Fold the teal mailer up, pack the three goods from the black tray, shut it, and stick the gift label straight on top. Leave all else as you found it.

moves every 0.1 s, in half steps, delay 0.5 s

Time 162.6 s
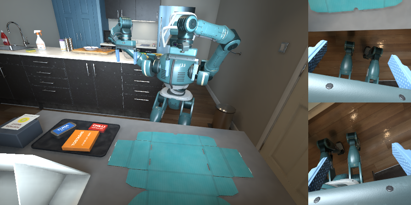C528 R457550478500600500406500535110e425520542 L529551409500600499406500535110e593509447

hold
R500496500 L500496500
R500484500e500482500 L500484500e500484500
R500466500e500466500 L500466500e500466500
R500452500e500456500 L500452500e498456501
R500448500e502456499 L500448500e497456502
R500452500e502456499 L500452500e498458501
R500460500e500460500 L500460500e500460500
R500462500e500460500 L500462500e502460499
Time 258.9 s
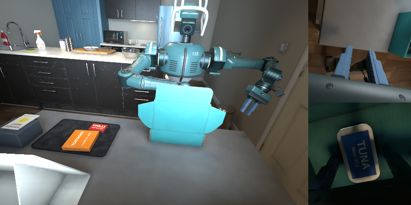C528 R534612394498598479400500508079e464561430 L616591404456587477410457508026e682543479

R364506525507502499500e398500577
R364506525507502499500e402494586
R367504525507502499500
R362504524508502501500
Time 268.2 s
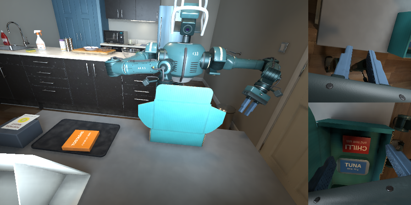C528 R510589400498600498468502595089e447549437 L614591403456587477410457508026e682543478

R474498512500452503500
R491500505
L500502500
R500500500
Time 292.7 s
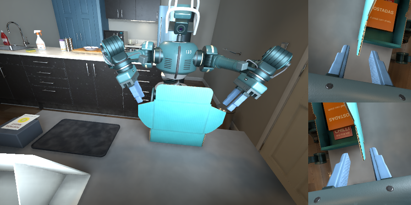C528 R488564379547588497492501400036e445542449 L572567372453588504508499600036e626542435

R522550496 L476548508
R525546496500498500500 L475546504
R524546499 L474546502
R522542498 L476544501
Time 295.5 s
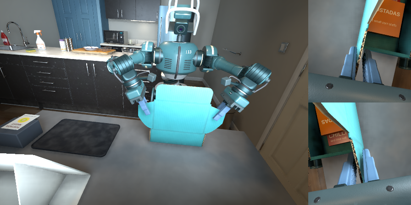C528 R496579378546589497493500400012e446549449 L564581374453588503507501600013e627550435

R501500507500536500500 L501502507498466501500
R503502513500560500500 L497502512500442500500
R506502518501580502500e451504535 L495502516500420500500
R511500517501592502500e461492531 L492502519501408502500
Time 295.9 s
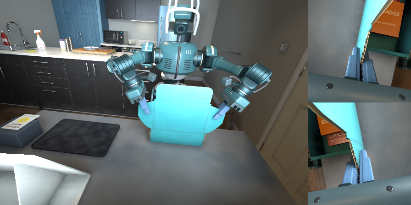C528 R496579378546589496493500400003e446549449 L564581374453588504507500600003e627550435

R515500516500594503500 L489504519503406500500e519498511
R517502512500596503500 L485504517503406500500e488514494
R519500508500598503500e527498476 L481504515504404499500e465510481
R522500506498600501500e547498463 L480506513503402500500e448500472
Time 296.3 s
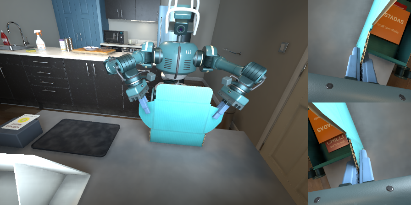C528 R496579380544588484468499405002e440552453 L564581375454588492483500598003e633551438

R525500506493598501500e555492460 L479508512498404501500
R523504513480584500500e548496467 L482512516488416504500
R516510523461550502500e518516491 L491520527468448507500
R510518533445518505500 L498528537451480505500
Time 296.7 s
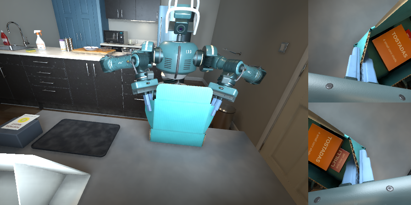C528 R499579383524588459415499448002e434550457 L562581379470588463423501564003e638552441

R507526538439504507500 L501536540442494504500
R507532538438500508500 L503540536441500503500
R504536535436496509500 L503546533440504501500
R503538530439492512500 L505548529442506497500e509552521
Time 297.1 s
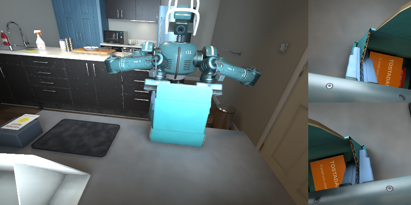C528 R503580385492585448401501516002e444550450 L558581382500584446400499499003e627553435

R504538525441492513500 L504548525444506496500e499548518
R505534519451492513500 L504542518452504494500e494544515
R504520512473496508500e506532511 L500526510475502494500e491526507
Le493508501
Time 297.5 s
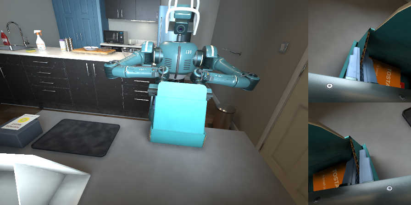C528 R504585393485554417403509523002e439559455 L558587390501553415401491493003e632561439

L499506498502498496500
R504500499
R504500499500498500534 L499506498502498496516
hold
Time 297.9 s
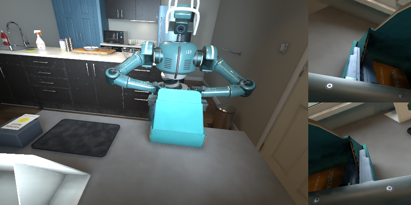C528 R504593398487514402401509515002e439570459 L558595395497513401401490502003e634572444

hold
hold
L500500497
hold
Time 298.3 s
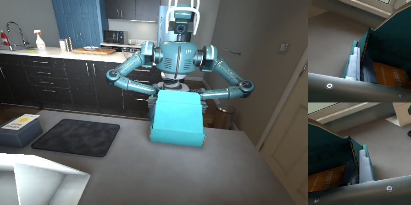C528 R504594399487511401401509514002e439572460 L558596396497509400401490503003e633573444

R502498509 L502498509
R505496539 L502494539
R496494566501502502500e495510509 L514494563e506510508
R457496569503506508500e468496525 L547498560504496495500e531500517
